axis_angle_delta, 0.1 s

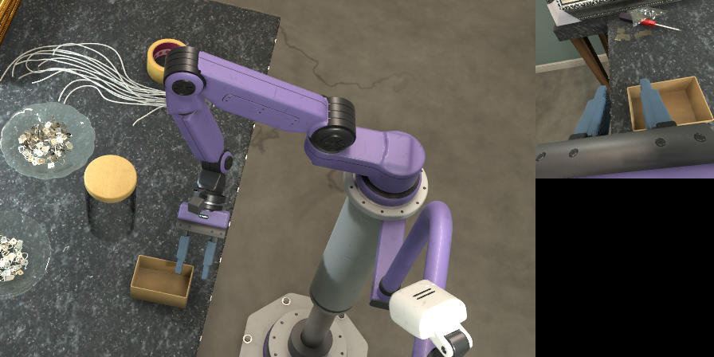R 324 216 103, -2 82 -58, 100 2 0, 40. Camera 244 978 1659, -1 -54 -84, -97 -19 14

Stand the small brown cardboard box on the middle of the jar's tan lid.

position: 0.0 0.2 -1.1; rotation: 0.00 0.00 1.00 0.5
